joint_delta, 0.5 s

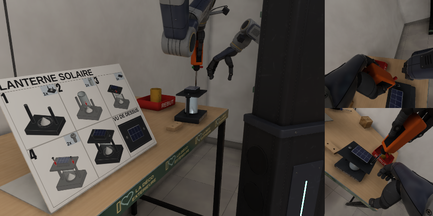R joints 14 19 2 87 32 -89 -59, 491 -211 180, -1 0 -100, 67 74 -1, 66, tips 15 6 124, 21 87 125, 4 87 125, -13 88 122, -28 90 109. L joints -34 43 -10 74 -15 -86 36, 533 -108 287, 0 -1 -100, -100 8 0, 36, tips 16 -20 124, 21 -71 125, 4 -71 125, -12 -65 121, -28 -67 109. Torso joints 806. Base. Camera -513 434 352, 91 -33 -26, -34 -94 0

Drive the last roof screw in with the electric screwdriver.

R500501500498500500500501t500500500i500500500m500500500r500500500l500500500 L501496500493501506501484t500468491i500519494m500510497r500500500l500500500
